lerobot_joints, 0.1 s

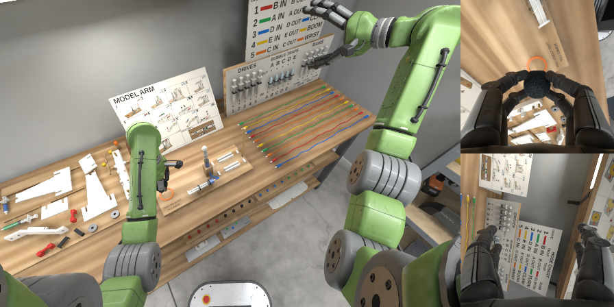R joints 26 28 64 40 98 -109 -16, 698 -248 511, 67 66 -34, 15 33 93, 126, tips 18 -74 147, 18 74 147, -18 74 147, -18 -74 147. L joints 3 -16 62 68 58 -152 58, 474 239 114, -1 9 -100, -100 0 1, 26, tips 18 20 147, 18 -21 147, -18 -22 147, -18 22 147. Torso joints 788. Base. Head -2 53. Camera 109 -3 776, 60 -2 -80, -3 -100 0
{"right_j1.pos": 25.8, "right_j2.pos": 28.4, "right_j3.pos": 63.9, "right_j4.pos": 40.3, "right_j5.pos": 97.7, "right_j6.pos": -109.3, "right_j7.pos": -16.4, "right_grip.pos": 100, "right_thumb_x.pos": 18.4, "right_thumb_y.pos": -73.9, "right_thumb_z.pos": 146.6, "right_index_x.pos": 18.4, "right_index_y.pos": 73.9, "right_index_z.pos": 146.6, "right_middle_x.pos": -18.4, "right_middle_y.pos": 73.8, "right_middle_z.pos": 146.7, "right_ring_x.pos": -18.4, "right_ring_y.pos": -73.8, "right_ring_z.pos": 146.7, "left_j1.pos": 3.0, "left_j2.pos": -16.0, "left_j3.pos": 62.1, "left_j4.pos": 68.3, "left_j5.pos": 57.8, "left_j6.pos": -151.8, "left_j7.pos": 57.8, "left_grip.pos": 20, "left_thumb_x.pos": 18.4, "left_thumb_y.pos": 20.5, "left_thumb_z.pos": 146.9, "left_index_x.pos": 18.4, "left_index_y.pos": -21.1, "left_index_z.pos": 146.7, "left_middle_x.pos": -18.4, "left_middle_y.pos": -22.1, "left_middle_z.pos": 146.8, "left_ring_x.pos": -18.4, "left_ring_y.pos": 21.8, "left_ring_z.pos": 146.8, "t1.pos": 787.8, "forward.pos": 0.0, "left.pos": 0.0, "turn_left.pos": 0.0, "pan.pos": -1.5, "tilt.pos": 53.2}

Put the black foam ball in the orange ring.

{"right_j1.pos": 25.9, "right_j2.pos": 28.4, "right_j3.pos": 63.9, "right_j4.pos": 40.3, "right_j5.pos": 97.7, "right_j6.pos": -109.3, "right_j7.pos": -16.4, "right_grip.pos": 100, "right_thumb_x.pos": 18.4, "right_thumb_y.pos": -73.8, "right_thumb_z.pos": 146.7, "right_index_x.pos": 18.4, "right_index_y.pos": 73.6, "right_index_z.pos": 146.7, "right_middle_x.pos": -18.4, "right_middle_y.pos": 73.6, "right_middle_z.pos": 146.7, "right_ring_x.pos": -18.4, "right_ring_y.pos": -73.6, "right_ring_z.pos": 146.7, "left_j1.pos": 3.0, "left_j2.pos": -16.1, "left_j3.pos": 62.3, "left_j4.pos": 68.2, "left_j5.pos": 57.9, "left_j6.pos": -151.8, "left_j7.pos": 57.8, "left_grip.pos": 17, "left_thumb_x.pos": 18.4, "left_thumb_y.pos": 18.8, "left_thumb_z.pos": 146.5, "left_index_x.pos": 18.4, "left_index_y.pos": -19.6, "left_index_z.pos": 146.4, "left_middle_x.pos": -18.4, "left_middle_y.pos": -19.8, "left_middle_z.pos": 146.2, "left_ring_x.pos": -18.4, "left_ring_y.pos": 19.5, "left_ring_z.pos": 146.1, "t1.pos": 787.8, "forward.pos": -0.1, "left.pos": 0.0, "turn_left.pos": 0.0, "pan.pos": -1.5, "tilt.pos": 53.2}
